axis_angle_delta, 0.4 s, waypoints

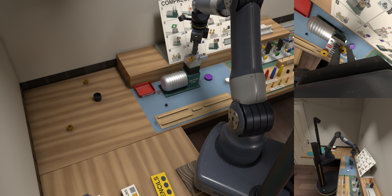R 379 -395 185, 1 0 -100, 20 -98 0, 22. Base. Camera 79 685 964, 32 -63 -71, -89 -46 1

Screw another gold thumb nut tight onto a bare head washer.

position: 0.0 0.1 0.0; rotation: 0.01 0.00 -1.00 55.7; gripper: 0.0
base: 0.0 0.0 0.0
